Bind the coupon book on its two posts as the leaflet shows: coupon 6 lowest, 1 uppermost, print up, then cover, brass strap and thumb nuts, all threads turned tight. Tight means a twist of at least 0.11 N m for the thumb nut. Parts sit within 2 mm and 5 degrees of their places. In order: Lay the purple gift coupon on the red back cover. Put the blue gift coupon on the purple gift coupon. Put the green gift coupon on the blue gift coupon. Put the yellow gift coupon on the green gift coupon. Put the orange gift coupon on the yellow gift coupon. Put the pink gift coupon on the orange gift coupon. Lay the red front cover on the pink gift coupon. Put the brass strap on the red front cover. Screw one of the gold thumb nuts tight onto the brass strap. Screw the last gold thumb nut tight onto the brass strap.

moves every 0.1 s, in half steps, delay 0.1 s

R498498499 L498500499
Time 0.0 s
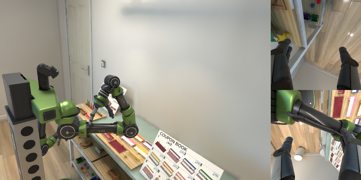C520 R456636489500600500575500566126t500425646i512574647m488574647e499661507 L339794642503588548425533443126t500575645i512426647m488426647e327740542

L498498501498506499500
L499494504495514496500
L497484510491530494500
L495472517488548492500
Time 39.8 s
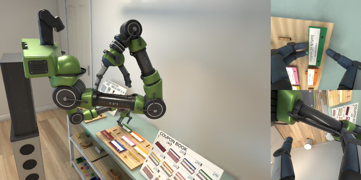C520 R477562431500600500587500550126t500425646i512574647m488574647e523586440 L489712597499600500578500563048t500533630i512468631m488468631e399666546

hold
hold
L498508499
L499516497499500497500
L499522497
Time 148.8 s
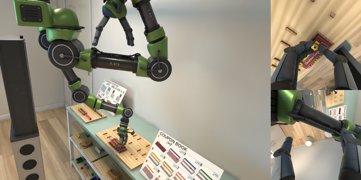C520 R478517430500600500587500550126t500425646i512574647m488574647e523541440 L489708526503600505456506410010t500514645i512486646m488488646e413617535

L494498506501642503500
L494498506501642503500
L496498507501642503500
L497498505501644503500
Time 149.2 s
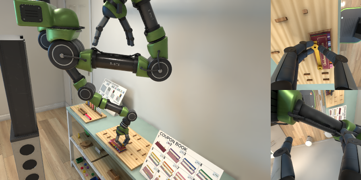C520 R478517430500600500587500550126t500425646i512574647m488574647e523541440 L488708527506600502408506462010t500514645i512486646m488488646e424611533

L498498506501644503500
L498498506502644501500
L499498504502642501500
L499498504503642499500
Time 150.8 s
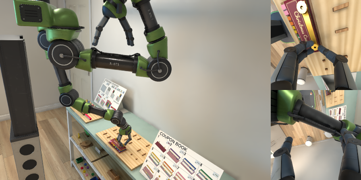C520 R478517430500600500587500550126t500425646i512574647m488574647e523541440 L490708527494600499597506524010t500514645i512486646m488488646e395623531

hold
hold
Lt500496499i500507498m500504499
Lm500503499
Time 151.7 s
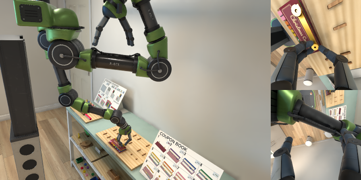C520 R478517430500600500587500550126t500425646i512574647m488574647e523541440 L490708527495600499598505518013t500516645i512485647m488487647e394624532

L498494506500402500500t500505500i500494500m500493500
L497496505501382498500t500505500i500496500
L497498505503370499500
L495498504503364499500
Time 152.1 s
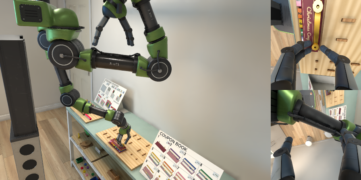C520 R478517430500600500587500550126t500425646i512574647m488574647e523541440 L490707527495600496574506567024t500521645i512480647m488480647e397623530

L493498503503360499500
L492498502503360499500
L492496502502360501500
L492496502501360503500
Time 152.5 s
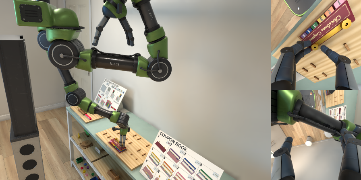C520 R478517430500600500587500550126t500425646i512574647m488574647e523541440 L489708528501600495502505600025t500522645i512479646m488479647e407619527

L493496500501360503500
L492498497501360503500
L493498496499360502500
L493498496499360502500
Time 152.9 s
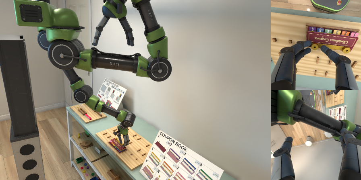C520 R478517430500600500587500550126t500425646i512574647m488574647e523541440 L489707527504600497429505570025t500522645i512479646m488479647e420613527

L493496496499360502500
L495496497499360502500
L495498497497362501500
L498496496497362501500
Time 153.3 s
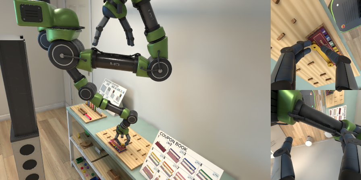C520 R478517430500600500587500550126t500425646i512574647m488574647e523541440 L488707527505600501400505496025t500522645i512479646m488479647e426610530

L498496496497360501500
L498498496497360501500
L499498497498360499500
L501498498498364499500
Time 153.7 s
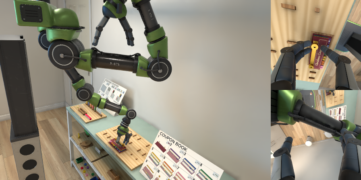C520 R478517430500600500587500550126t500425646i512574647m488574647e523541440 L489707526503600505434506425025t500522645i512479646m488479647e421613534

L501498498498376499500
L500498500498398499500
L499500502498436499500
hold
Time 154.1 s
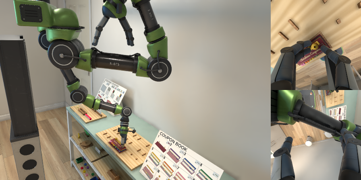C520 R477517430500600500587500550126t500425646i512574647m488574647e523541440 L489707526499600506491506401025t500522645i512479646m488479647e411618536

L499500502499490497500
hold
hold
Lt500499500i500501500m500502500
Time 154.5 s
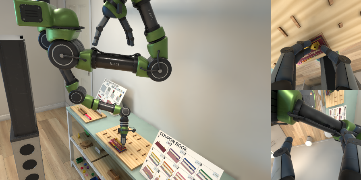C520 R478517430500600500587500550126t500425646i512574647m488574647e523541440 L489707526500600505504505400025t500522645i512479646m488479647e408619536

Lt500495500i500505500m500505500
Lm500505500
Lt500495500i500505500m500505500
Lt500495500i500505500m500505500
Lt500495500i500505500m500505500
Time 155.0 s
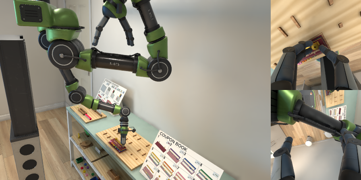C520 R478517430500600500587500550126t500425646i512574647m488574647e523541440 L489707526500600505504505400016t500517645i512484647m488484647e408619536

Lt500495500i500501500m500501500
Lt500493497i500506498m500506498
Lt500484492i500513494m500514494
Lt500478487i500519491m500519491
Lt500481489i500517492m500517492
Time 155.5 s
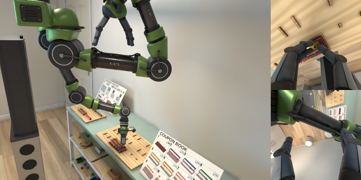C520 R478517430500600500587500550126t500425646i512574647m488574647e523541440 L489707526500600505504505400009t500513645i512486647m488487647e408619536

Lt500487494i500514495m500514494
L497502501t500487494i500514495m500514494
Lt500486493i500514494m500515493
hold
L496504499500522500500t500484492i500515493m500516493
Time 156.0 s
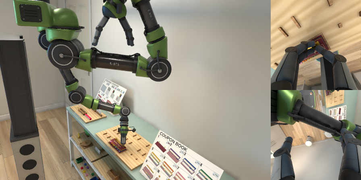C520 R477517430500600500587500550126t500425646i512574647m488574647e523541440 L489707526500600505504505400001t500508642i512489646m488490646e408619536

L496504499500554500500
L493504500500590500500
L493504500500618500500
L492506502500634500500t500485493m500515493
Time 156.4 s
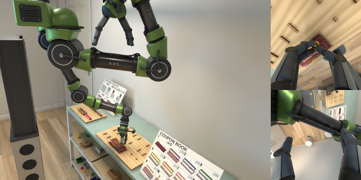C520 R477517430500600500587500550126t500425646i512574647m488574647e523541440 L489707526502600505471506404001t500508642i512489646m488490646e412618536

L492506502499640502500
L493506503501642503500
L493506503501642503500
L494506506501642503500
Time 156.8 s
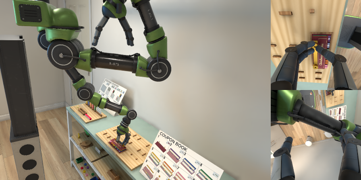C520 R477517430500600500587500550126t500425646i512574647m488574647e523541440 L489707526505600502411506454001t500508642i512489646m488490646e423612534

L494506506501642503500t500486493i500514494m500514493
L494506506502642501500
L496506507500642500500
L497506505500642500500
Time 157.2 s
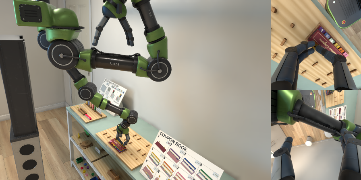C520 R478517430500600500587500550126t500425646i512574647m488574647e523541440 L489707527505600498406505533001t500508642i512489646m488490646e427609529

L497504505502642501500
L499504504503644499500
L499504504503644499500
L499504504501644498500
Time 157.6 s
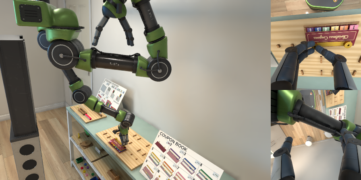C520 R477517430500600500587500550126t500425646i512574647m488574647e523541440 L489707527502600495460506592001t500508642i512489646m488489646e418614527

L501504503501642498500
L501504503501642498500
L502504501503642499500
L502504501501642498500
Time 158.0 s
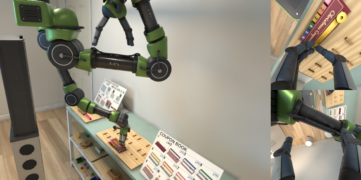C520 R477517430500600500587500550126t500425646i512574647m488574647e523541440 L490707527497600494540506591001t500508642i512489646m488489646e405620528

L501506498501640498500
L498506499499624497500
L498506499501604496500
L497506501501572496500
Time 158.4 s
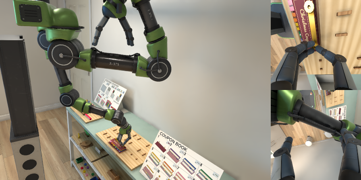C520 R477517430500600500587500550126t500425646i512574647m488574647e523541440 L490707527494600498592506538001t500507642i512489646m488489646e396623531

hold
hold
hold
hold
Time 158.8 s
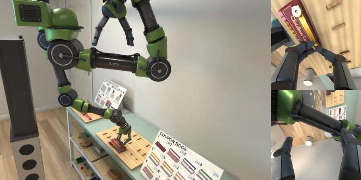C520 R477517430500600500587500550126t500425646i512574647m488574647e523541440 L490707527495600500599505515001t500507642i512489646m488489646e393624532

hold
L496502502i500514494
L496498502t500495497i500507496m500507496
L496496502t500507502i500496500m500496500
L496494502500496500500t500514504i500490501m500490501
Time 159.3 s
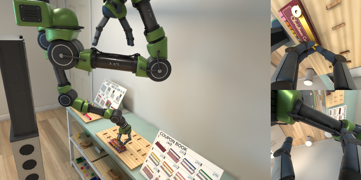C520 R478517430500600500587500550126t500425646i512574647m488574647e523541440 L490707527495600499599505515002t500508642i512489645m488489646e393624532

L498494503500472500500t500516504i500489502m500488501
L498496503500442500500t500511502
L498496503500408500500t500504500i500497500m500497500
L498496503500386500500
